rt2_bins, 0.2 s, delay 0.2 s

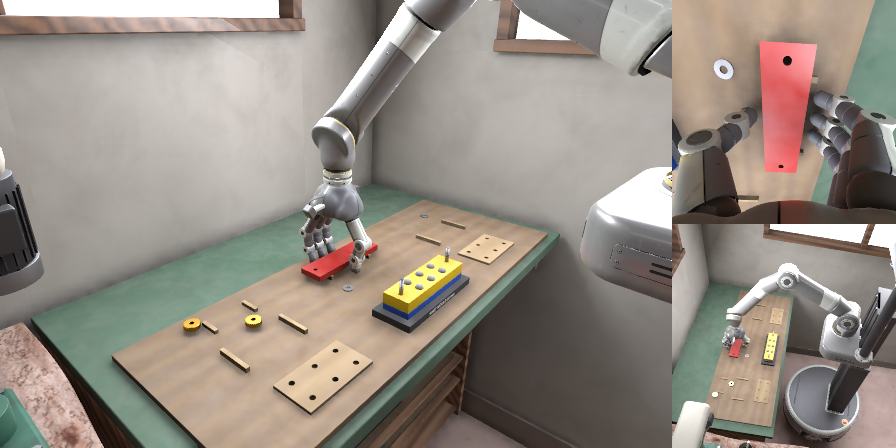R 661 85 38, 0 0 -100, 100 10 0, 73, tips 0 -49 176, 30 47 178, 0 47 178, -30 48 178. Base. Camera -1 708 516, 67 -62 -40, -68 -73 0

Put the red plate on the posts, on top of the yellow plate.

0 128 128 128 128 128 128 170 128 136 128 128 120 128 128 120 128 128 120 128 128 128 128
